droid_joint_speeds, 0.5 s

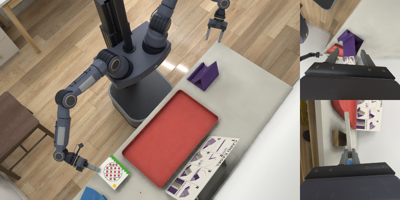R joints 75 61 24 48 46 73 -30, 489 -629 80, 84 47 -29, 25 14 96, 12. L joints 115 37 79 105 -8 63 -88, 321 413 156, 36 -62 -70, 76 63 -17, 69. Torso joints 468. Base. Camera 982 -512 1694, -36 21 -91, 63 77 -7

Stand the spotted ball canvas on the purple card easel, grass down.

[-0.08, -0.54, 0.02, 0.44, -0.19, 0.04, -0.16, 1.00, 0.00, 0.00, 0.00, 0.00, 0.00, 0.00, 0.00, 0.37, 0.000, 0.000, 0.000, 0.000]
